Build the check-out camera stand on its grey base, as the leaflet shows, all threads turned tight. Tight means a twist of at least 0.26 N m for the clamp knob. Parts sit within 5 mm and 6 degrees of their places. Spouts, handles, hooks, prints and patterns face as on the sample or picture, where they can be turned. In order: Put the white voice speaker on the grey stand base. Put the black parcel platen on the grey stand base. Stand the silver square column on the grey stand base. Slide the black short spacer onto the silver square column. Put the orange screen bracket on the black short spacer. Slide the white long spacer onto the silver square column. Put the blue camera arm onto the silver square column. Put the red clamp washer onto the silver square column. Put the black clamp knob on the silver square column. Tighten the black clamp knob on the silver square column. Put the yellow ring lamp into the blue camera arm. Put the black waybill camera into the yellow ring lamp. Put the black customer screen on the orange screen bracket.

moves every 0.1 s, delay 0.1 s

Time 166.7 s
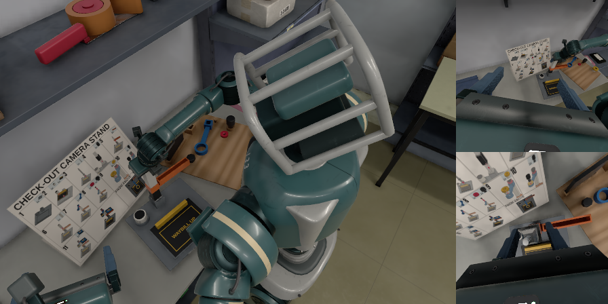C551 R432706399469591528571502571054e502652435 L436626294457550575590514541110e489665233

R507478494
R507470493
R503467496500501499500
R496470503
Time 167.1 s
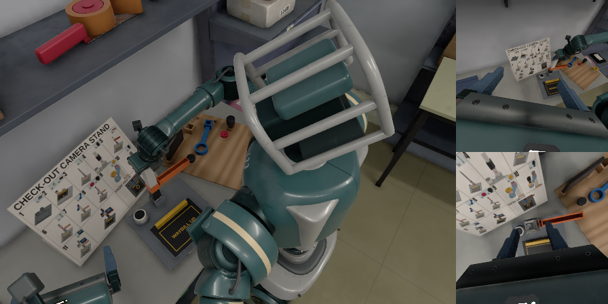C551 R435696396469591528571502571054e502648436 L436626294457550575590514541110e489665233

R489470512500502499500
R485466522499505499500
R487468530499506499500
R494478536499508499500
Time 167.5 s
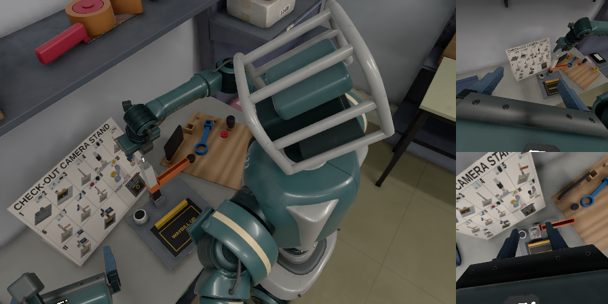C551 R430681403472591529574502567054e501641435 L436626294457550575590514541110e489665233

R503494540498509499500
R512511543498510499500
R519525542498510498500
R522532537498509498500
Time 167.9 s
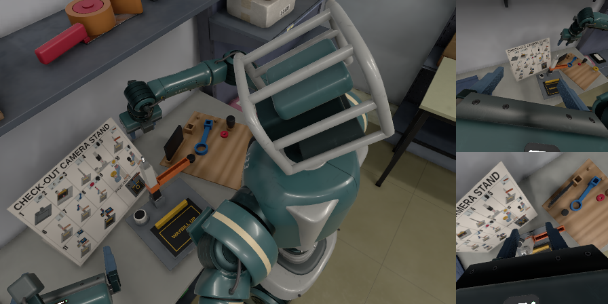C551 R433681421477593530583502556054e506639442 L436626294457550576590514541110e489665233

R523535532499508499490
R524537530499508499500
R525538529498508499500
R524537529498508499500
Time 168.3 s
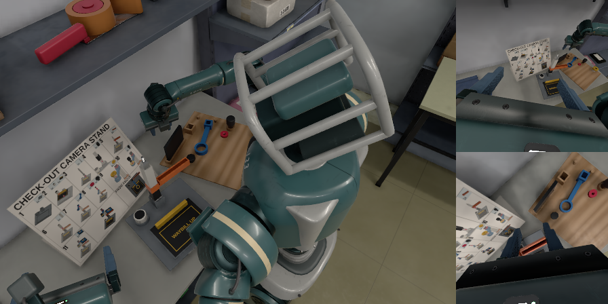C551 R443697435483594530589502545044e516648453 L436626294457550576590514541110e489665233

R524537530498509499500
R524536531498510499500
R524536531497511499500
R523535532497512499500
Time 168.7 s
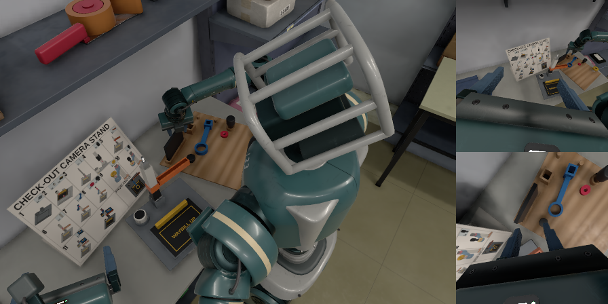C551 R454713448488595529595502532044e526656461 L436626294457550576590514541110e489665233

R523534534497513499500
R523533535497513499500
R522531536496514499500
R522530537496516499500
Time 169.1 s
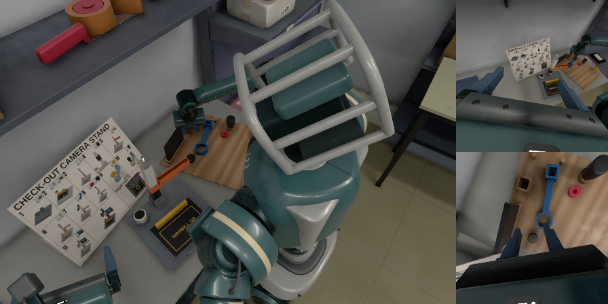C551 R464728463495597526599502513044e537663466 L436626294457550576590514541110e489665233

R521528537496517500500
R519525535496517500500
R515519529496514500500
R510513521497510500500
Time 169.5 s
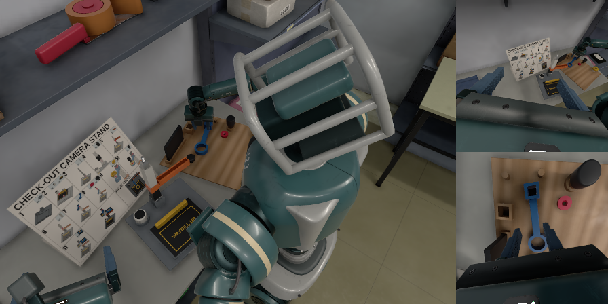C551 R473739479501598520599501488044e544668467 L436626294457550575590514541110e489665233

R505507512499506500500
hold
hold
R500500499500500500500
R500500500
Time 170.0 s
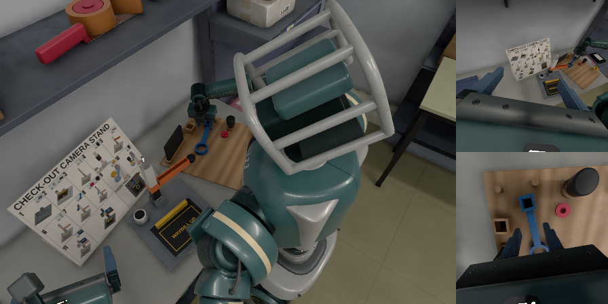C551 R475742483502598518598501480044e545669467 L436626294457550575590514541110e489665233

R500504501
R500512502
R500521503
R501526504
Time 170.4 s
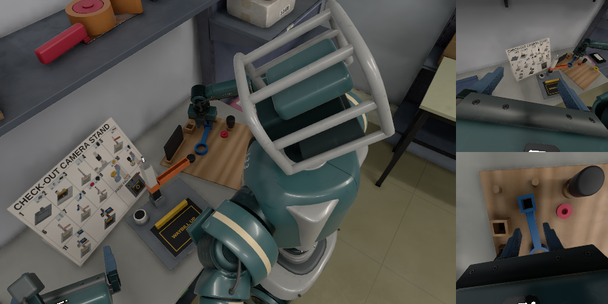C551 R475746484503598518598501480044e545670467 L436626294457550575590514541110e489665233

R501524504
R500519503
R500511501
hold
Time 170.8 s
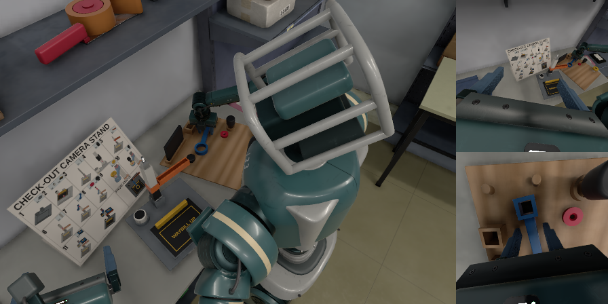C551 R475755485503598518598501480044e542675464 L436626294457550575590514541110e489665233

R500500500
R500500501500500500468
hold
hold
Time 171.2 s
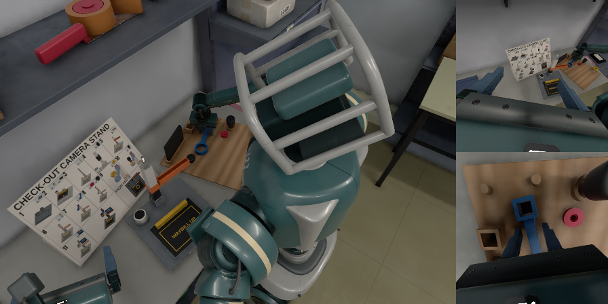C551 R475756485503598518598501480037e542675464 L436626294457550575590514541110e489665233

hold
hold
hold
R500498500
R500491500
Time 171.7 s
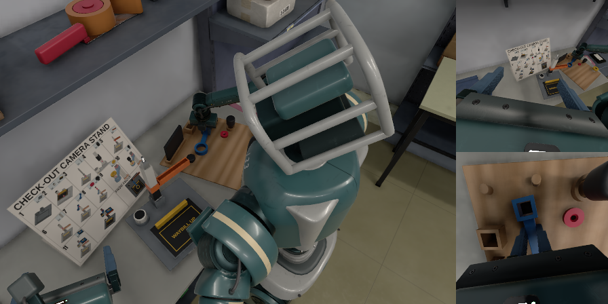C551 R475756485503598518598501480019e542675464 L436626294457550575590514541110e489665233

R499482499500499500504
R497474494500497500500
R496469488500495500500
R492464480500491500500
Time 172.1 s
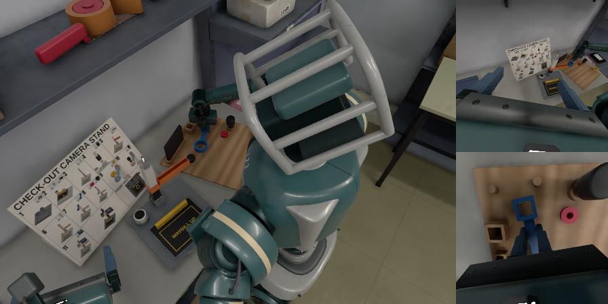C551 R475749484502598518598501482019e544672466 L436626294457550575590514541110e489665233

R490461473499487500500
R488460469499485500500e497480505
R488460468500486500500
R488460466500486500500
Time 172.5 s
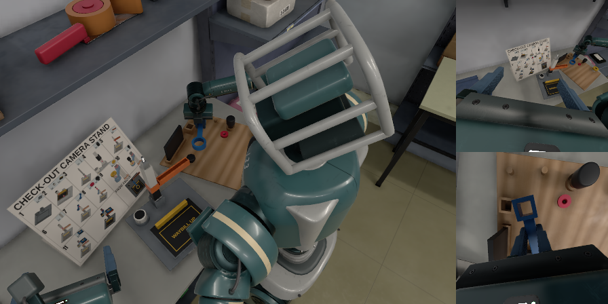C551 R470732473499598518600502500019e544665468 L436626294457550575590514541110e489665233

R488461465500485500500
R487462465500485499500
R487463465500485499500
R486464464499486500500
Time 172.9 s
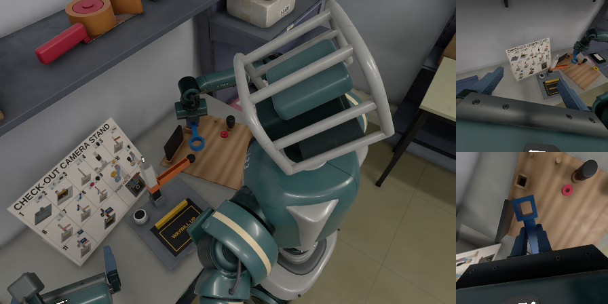C551 R465715458495598518598501522019e539658468 L436626294457550575590514541110e489665233

R486465463499486500500
R486467461500485500500
R486469459500486500500
R485471457500487500500
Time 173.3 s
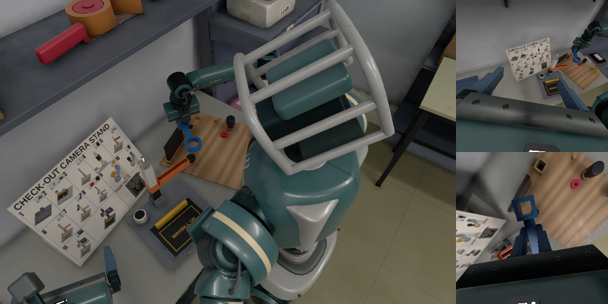C551 R459700442491598516590501543019e531652465 L436626294457550575590514541110e489665233

R484474456500487500500
R484478454500489500500
R483481453499490500500
R484484452499491500500
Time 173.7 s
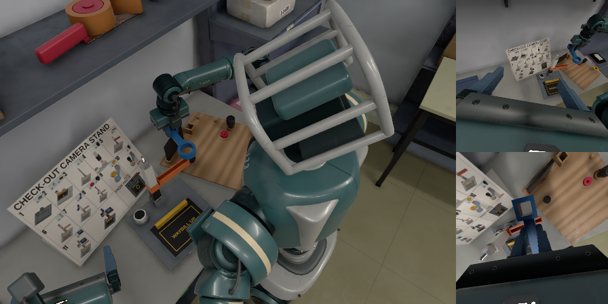C551 R451688420488598514579501561019e515645453 L436626294457550575590514541110e489665233

R484486452500493500500
R483489452500494500500
R484491455500495500500
R488495465500497501500
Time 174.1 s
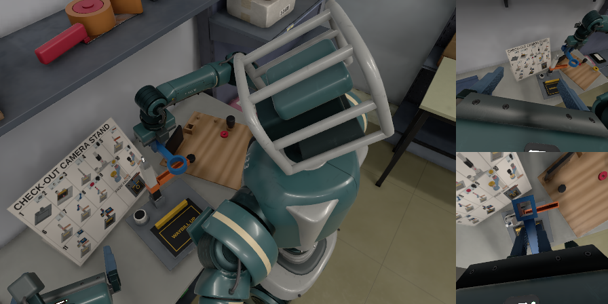C551 R445682402488598513573500568019e506642443 L436626294457550575590514541110e489665233

R493497477500498501500
R496498488
hold
R500500500
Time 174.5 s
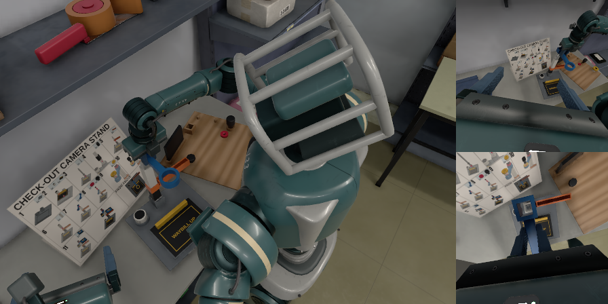C551 R441681390487598512571501571019e501640434 L436626294457550575590514541110e489665233

hold
hold
R500502501499500500500
R500505501
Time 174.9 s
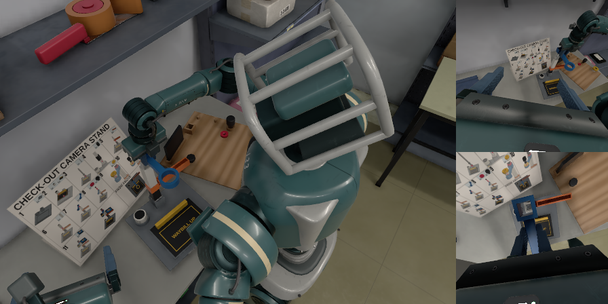C551 R441681390487598512571501571019e501640434 L436626294457550575590514541110e489665233

R500509501499500501500
R501512500
R501512500
R500511500
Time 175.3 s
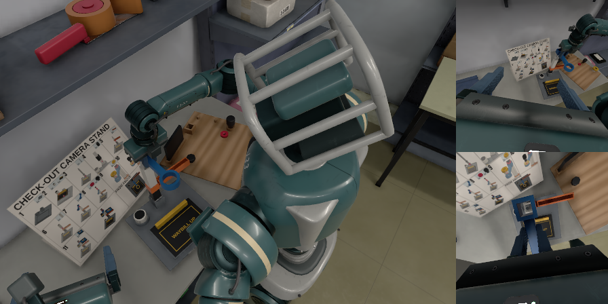C551 R441684391486598511571502571019e502642435 L436626294457550575590514541110e489665233

R499514500
R500518500
R500520500
R500519500
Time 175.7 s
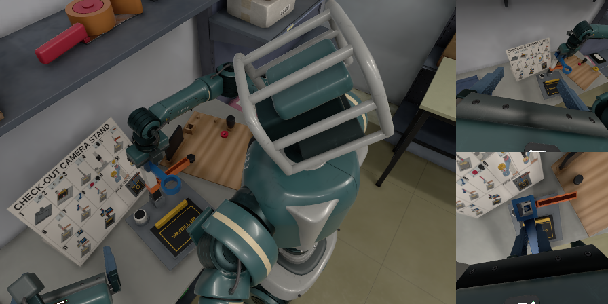C551 R441691391486598511571502571019e502646436 L436626294457550575590514541110e489665233

R500515500
R500510499
R500505500
hold
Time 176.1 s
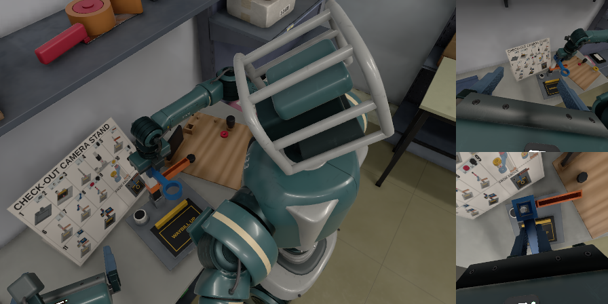C551 R441698391486598511571502571019e502649436 L436626294457550575590514541110e489665233

hold
hold
R500501500500500499525
hold
hold
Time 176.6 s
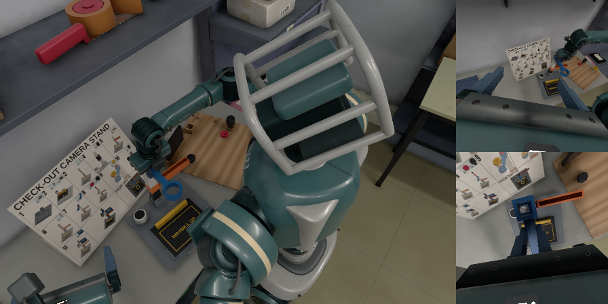C551 R441698391486598511571502571025e502649435 L436626294457550575590514541110e489665233

hold
hold
hold
R501495499
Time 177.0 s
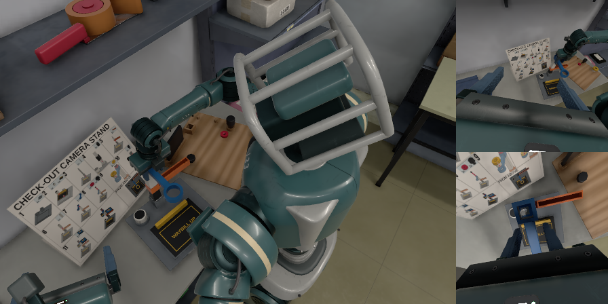C551 R441698391486598511571502571044e502649435 L436626294457550575590514541110e489665233

R502487499
R503478498
R504472498500501500500
R505475500500502500500
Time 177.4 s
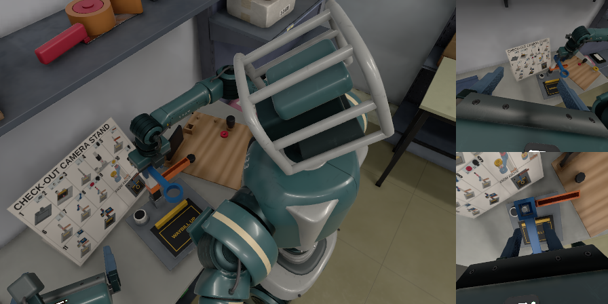C551 R442693390486598511571502571044e502647436 L436626294457550575590514541110e489665233

R506485505500503500500
R509496516501506501500
R515503528501511501500
R520510537502513501500
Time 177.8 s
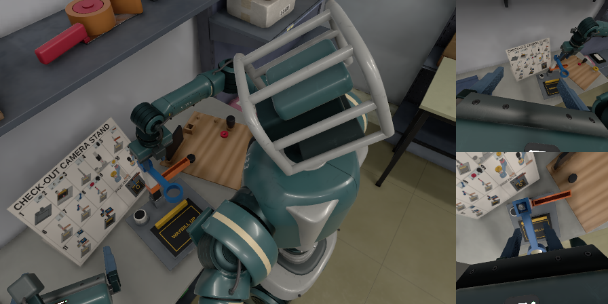C551 R445686393486598512574502567044e503643438 L436626294457550576590514541110e489665233

R523516541502513501500
R524521542502513501500
R524524541501512500500
R523526539501510500500
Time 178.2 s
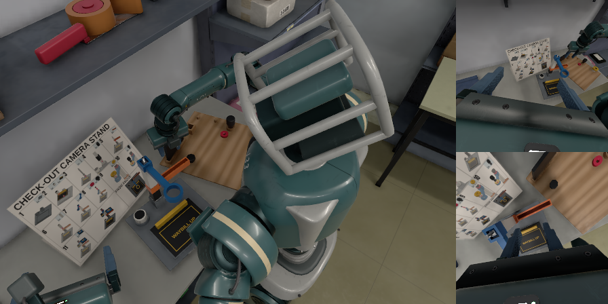C551 R456693412487598518587502549044e517648455 L436626294457550576590514541110e489665233

R522529539502509500500
R522530538502508500516
R521530537501508500500
R521530537501508500500
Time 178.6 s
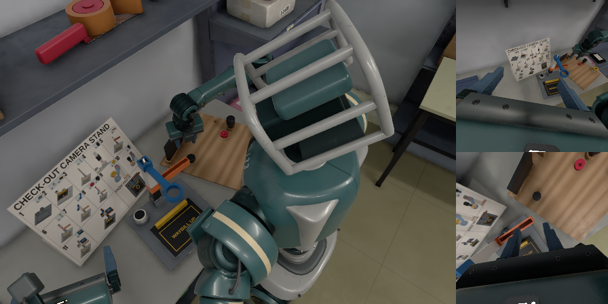C551 R466706429490597521593502537050e531655464 L436626294457550576590514541110e489665233

R522530537501508500500
R522529538502508500500
R522528538502508500500
R522529538501509501500
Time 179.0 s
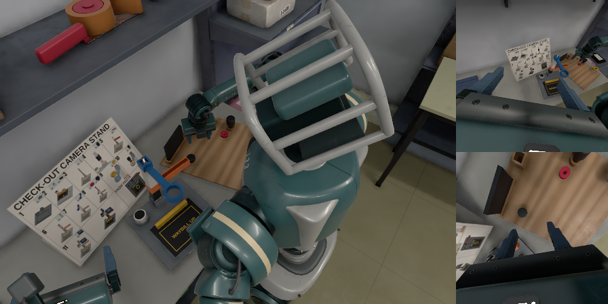C551 R474717443492597524596501527060e541659469 L436626294457550576590514541110e489665233

R522528539501509501500
R523528539502509500500
R523527539502509500500e525504504
R523526538501508500500e522503503
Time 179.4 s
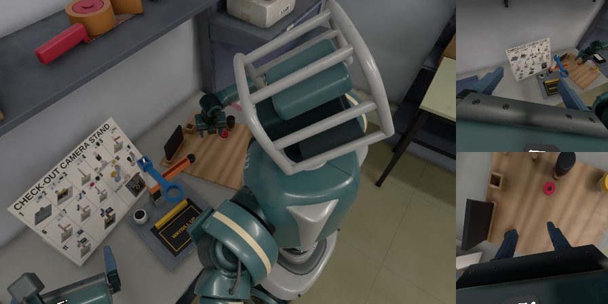C551 R485731462495596527599501512060e557663472 L436626294457550576590514541110e489665233

R522525537501508500500e520503502
R519522532501507500500
R514515523501506500500
R508508513
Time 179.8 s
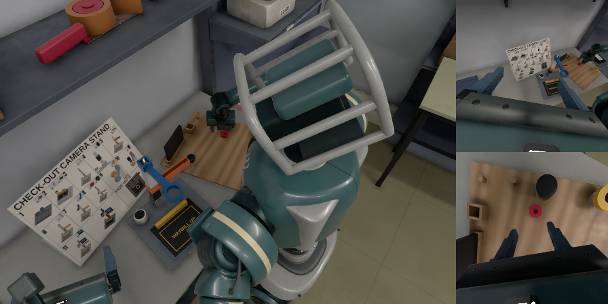C551 R494741477498596528600502501060e564664473 L436626294457550575590514541110e489665233

R503503506
hold
hold
hold
hold
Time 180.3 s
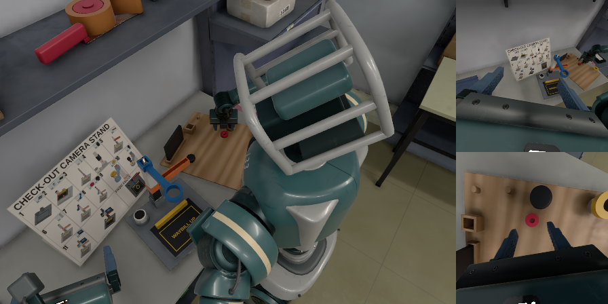C551 R495743479499596529600502499060e565665473 L436626294457550575590514541110e489665233

hold
R499500499
hold
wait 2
R500508503
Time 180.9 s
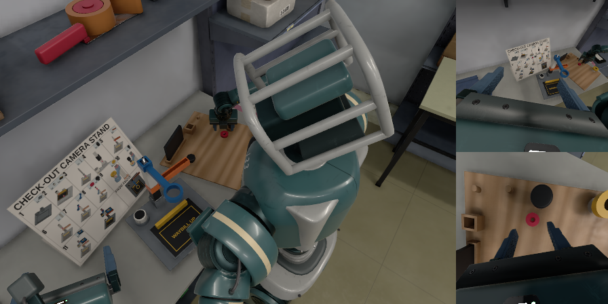C551 R495743479499596529600502499060e564665473 L436626294457550575590514541110e489665233

R500517505
R500524507500501499500
R500526507
R500521506
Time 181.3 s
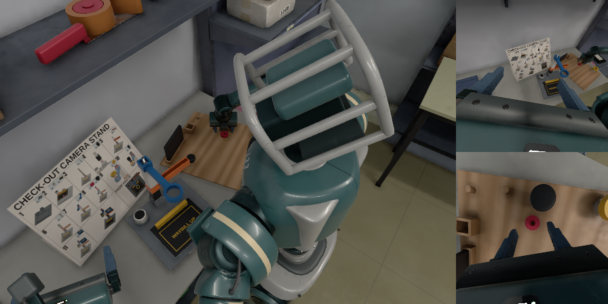C551 R495749481500596529600501498060e563667472 L436626294457550575590514541110e489665233

R501514504
R500507502
hold
hold
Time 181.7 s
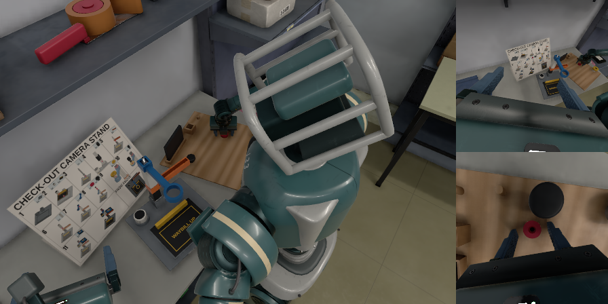C551 R495756483500596529600501498060e561671471 L436626294457550575590514541110e489665233

R500500500500500500469
hold
hold
hold
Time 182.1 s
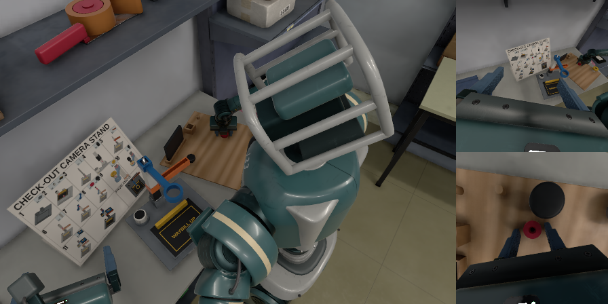C551 R495756483500596529600501498045e561671471 L436626294457550575590514541110e489665233

hold
hold
R500498500
R500491501
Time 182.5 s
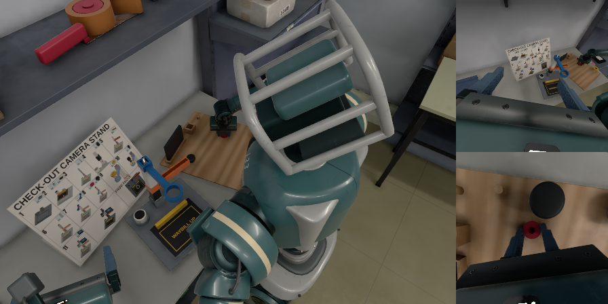C551 R495756483500596529600501498035e561671471 L436626294457550575590514541110e489665233

R500483501
R498481498500498500500
R496482495501497500500
R492482489500493500500
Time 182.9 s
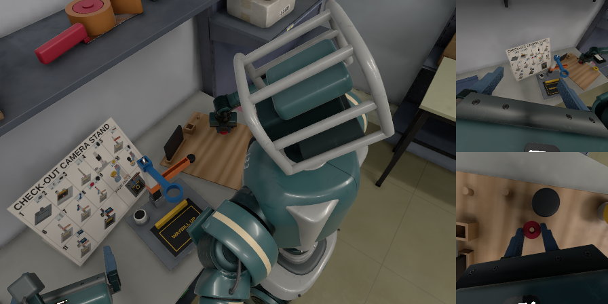C551 R495749482499596529600501500035e563668472 L436626294457550575590514541110e489665233

R487481482500490500500
R481476475500487500500e490489502
R477471469500484500500
R475468468500485500500
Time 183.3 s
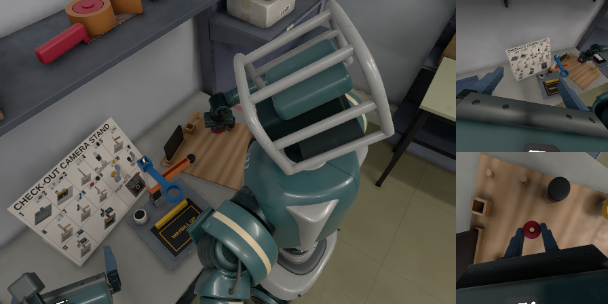C551 R488739474494596529599501516035e561665472 L436626294457550575590514541110e489665233

R475466468500486500500
R476465468500487500500
R477465468500489500500
R478466469500490500500
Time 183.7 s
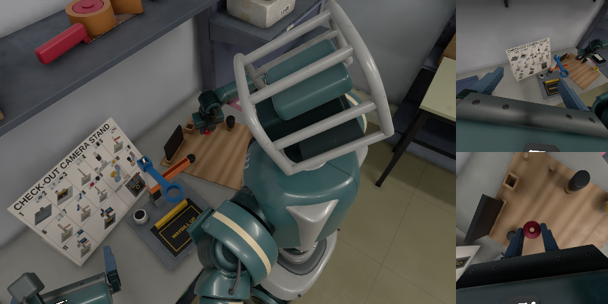C551 R477725459488595528593501537035e552660472 L436626294457550575590514541110e489665233

R477465469500490500500
R477465469500490500500e473482493
R477465469499490500500
R477466468499490500500
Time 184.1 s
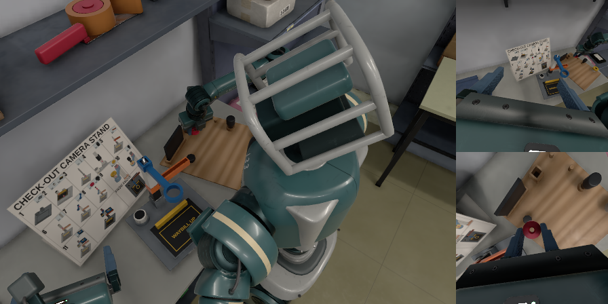C551 R467709446484595525586501551035e541654469 L436626294457550575590514541110e489665233

R476468467500490500500
R475470466500490500500
R474471464500489500500
R474474463500489501500
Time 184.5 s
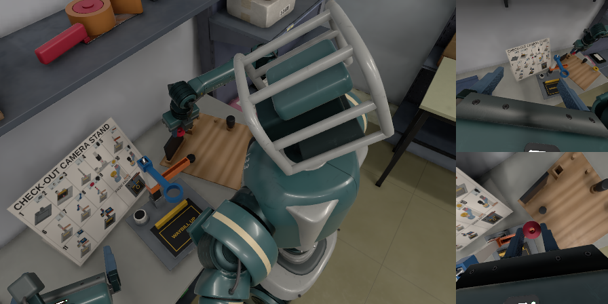C551 R457695431481596522577501563035e528647464 L436626294457550575590514541110e489665233

R473476462500488501500
R472479461500488500500
R472482460500488500500
R472486460499487501500
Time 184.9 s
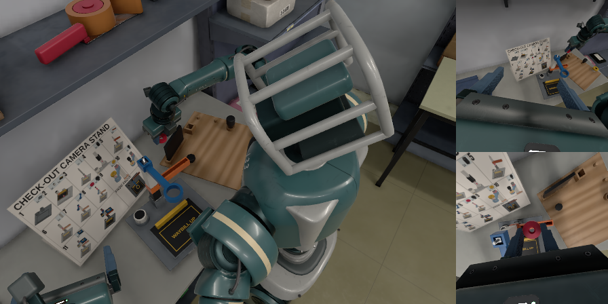C551 R445685414477595519565501576035e515642453 L436626294457550575590514541110e489665233

R473489462499487501500
R479493470500491500500
R486497480500494501500
R493499491500497501500
